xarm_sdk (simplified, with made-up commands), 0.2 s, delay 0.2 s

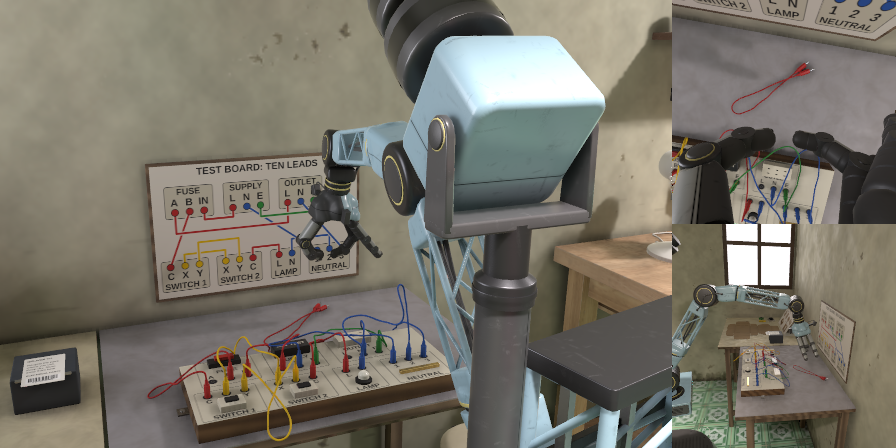R 812 -127 1013, 23 2 -97, -7 -100 -4, 20, tips 0 -23 157, 30 125 157, 0 21 160, -30 124 158. Camera -469 645 1519, 82 -51 -27, -53 -85 0
arm.set_servo_cartesian([812.4, -127.2, 1013.3, -177.8, -13.3, -4.4])
arm.set_gripper_position(111)
arm.move_thumb(0.0, -22.5, 157.5)
arm.move_index(30.3, 124.7, 156.7)
arm.move_middle(0.0, 20.8, 159.7)
arm.move_ring(-30.3, 123.7, 157.9)

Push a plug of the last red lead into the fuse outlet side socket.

arm.set_servo_cartesian([891.5, -77.7, 968.5, -171.5, -18.2, 7.2])
arm.move_thumb(0.0, -23.0, 157.5)
arm.move_index(30.3, 124.7, 156.6)
arm.move_middle(0.0, 21.0, 159.8)
arm.move_ring(-30.3, 125.1, 157.3)
